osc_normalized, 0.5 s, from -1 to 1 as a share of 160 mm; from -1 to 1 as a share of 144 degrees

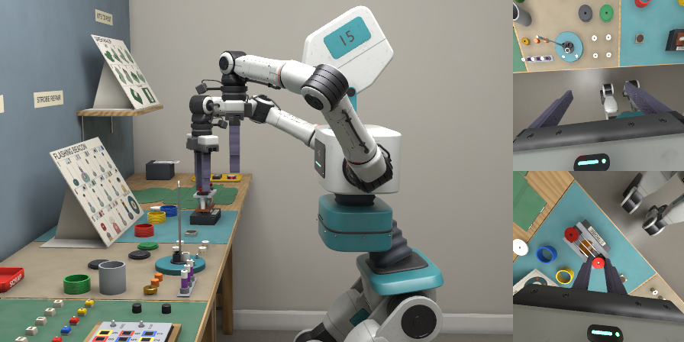R 493 -149 120, 0 0 -100, -52 85 0, 29. L 396 193 243, 0 0 -100, 0 -100 0, 128. Base. Camera 414 1798 476, -5 -99 -15, -100 5 0

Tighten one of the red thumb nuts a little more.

[0.000, 0.000, -0.006, 0.001, -0.002, -0.132, 0.98, 0.000, 0.000, 0.000, 0.000, 0.000, 0.000, -1.00, 0.000, 0.000, 0.000]
